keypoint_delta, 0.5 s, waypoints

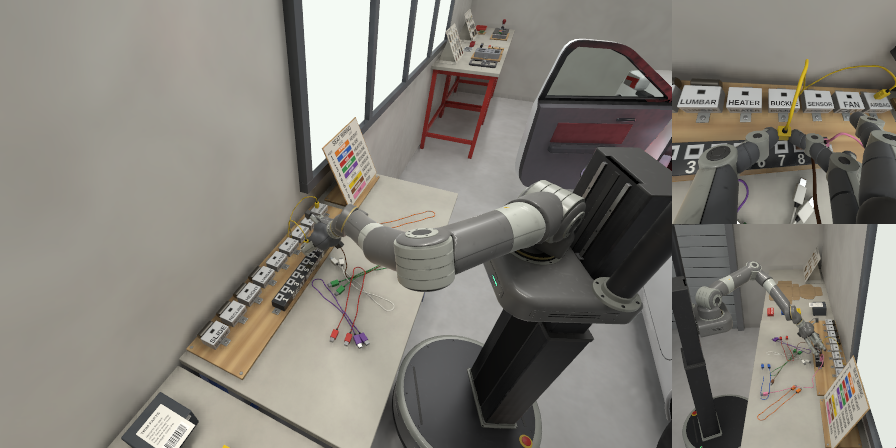R -104 837 877, -53 72 44, 52 -13 84, 12, tips 0 -19 175, 30 94 176, 0 16 178, -30 95 176. Base. Camera 951, 0 65 76, 100 1 0

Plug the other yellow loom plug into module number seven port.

R497514500505496512492499491t500505498i500499500m500492497r500499500 B500500500
